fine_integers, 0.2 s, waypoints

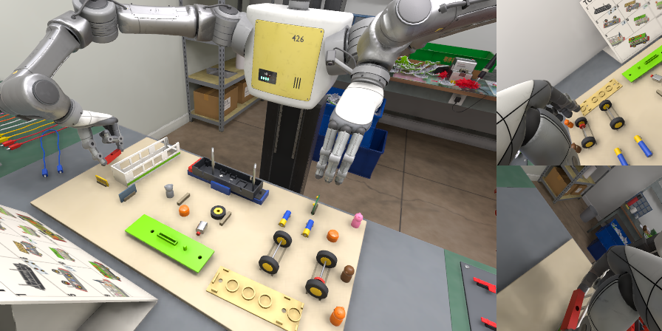R 575 -305 78, -5 24 -97, -98 -17 1, 35, tips 13 15 134, 16 83 135, 7 48 68, -11 46 61. L 472 256 217, -1 0 -100, -100 0 1, 104, tips 9 10 133, 25 -112 135, 6 -113 135, -11 -113 131. Base. Camera 943 293 505, -73 -35 -59, -47 88 6
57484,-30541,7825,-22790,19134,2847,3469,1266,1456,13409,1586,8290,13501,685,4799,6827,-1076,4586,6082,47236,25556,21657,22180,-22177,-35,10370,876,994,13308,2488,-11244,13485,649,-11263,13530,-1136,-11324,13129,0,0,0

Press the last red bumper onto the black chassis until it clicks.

56752,-28184,12546,-22658,19385,2901,1981,1367,3558,13105,1799,6280,13137,687,4819,6748,-1075,4704,6028,47237,25576,21671,22180,-22175,-18,10370,877,989,13310,2491,-11246,13485,649,-11256,13531,-1139,-11322,13130,-21,-21,-2
